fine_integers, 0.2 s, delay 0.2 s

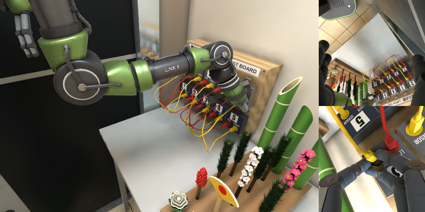R 237 -726 1025, 45 -60 -66, 87 15 47, 0, tips 0 -10 143, 12 14 147, -12 -6 141. L 309 -92 1223, 8 -21 -97, 96 -26 14, 126, tips 0 75 145, 12 -74 147, -12 -74 147. Base. Camera -282 -404 1370, 83 -4 -56, -5 -100 0
23659,-72610,102507,16325,16044,-1360,0,0,-1014,14315,1152,1406,14660,-1151,-581,14083,30903,-9200,122335,23337,17547,-958,12610,0,7518,14543,1152,-7408,14653,-1151,-7408,14653,0,0,0

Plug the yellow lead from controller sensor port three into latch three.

23727,-72718,102607,16296,16024,-1369,1614,0,-1734,14444,1152,1708,14634,-1151,1664,14571,30917,-9210,122322,23339,17550,-961,12610,0,7520,14542,1151,-7410,14652,-1152,-7410,14652,-8,23,0
